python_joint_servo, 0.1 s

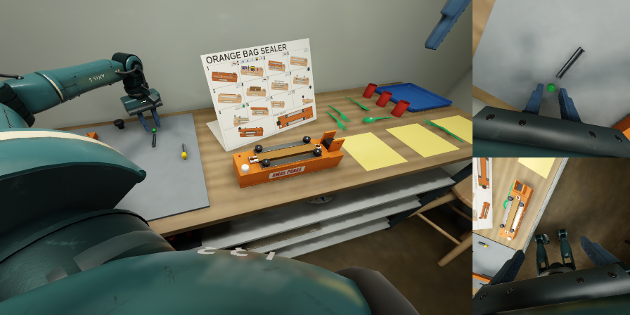R joints 149 14 -118 76 -34 98 -129, 411 -65 384, 0 0 -100, 0 -100 0, 110. L joints 70 88 -74 78 -90 85 -117, 370 611 39, 0 0 -100, -96 28 0, 31. Torso joints 322. Base. Head 34 46. Camera 96 46 431, 57 39 -72, 57 -82 0
right.servo_j([2.595, 0.243, -2.065, 1.318, -0.596, 1.715, -2.254])
right.gripper.move(0.110)
left.servo_j([1.216, 1.535, -1.299, 1.358, -1.564, 1.491, -2.038])
left.gripper.move(0.031)
torso.move(0.322)
base.move(0.000, 0.000, 0.000)
head.move(0.601, 0.800)

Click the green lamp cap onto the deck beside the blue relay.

left.servo_j([1.191, 1.532, -1.314, 1.354, -1.556, 1.450, -2.040])
